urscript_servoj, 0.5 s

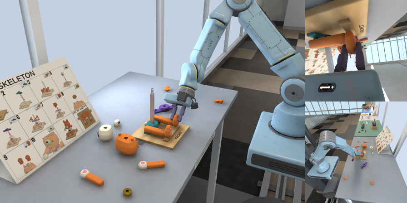R joints 19 41 42 127 53 21 -138, 450 227 64, 0 68 -73, -100 0 1, 18. Torso joints 465. Camera 103 1110 599, 41 -80 -44, -89 -46 0
servoj([0.3259, 0.7150, 0.7360, 2.2087, 0.9283, 0.3696, -2.4020])
rq_move(190)
set_torso([0.465])

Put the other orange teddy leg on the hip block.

servoj([0.3346, 0.7396, 0.7488, 2.2126, 0.9440, 0.3408, -2.4173])
rq_move(224)
